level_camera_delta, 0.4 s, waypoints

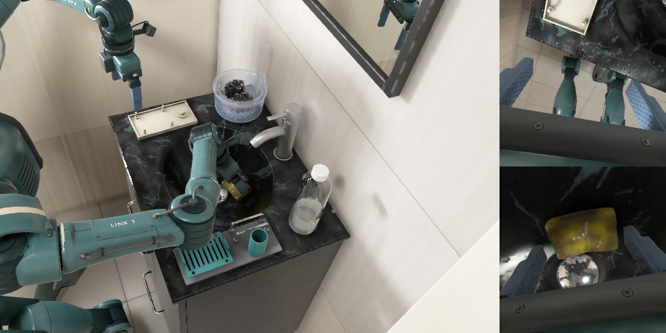R 45 989 747, 37 92 9, 58 -16 -80, 92. L -231 747 823, 0 100 0, 56 0 -83, 110. Base. Camera 1758, 7 78 63, 100 -9 0

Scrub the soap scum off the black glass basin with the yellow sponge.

R511527502499500499500 L500500500 B500500500
